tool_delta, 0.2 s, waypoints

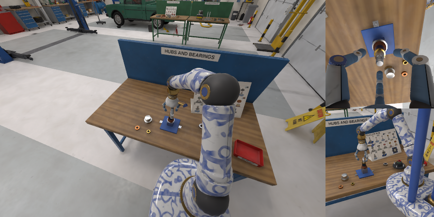R 62 599 501, 1 100 0, -87 0 -50, 72, tips 0 -44 147, 38 22 146, -38 22 147. Base. Camera 760, 0 75 67, 100 0 0

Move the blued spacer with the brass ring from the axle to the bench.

R500500536500499500499i500500500m500500500 B500500500
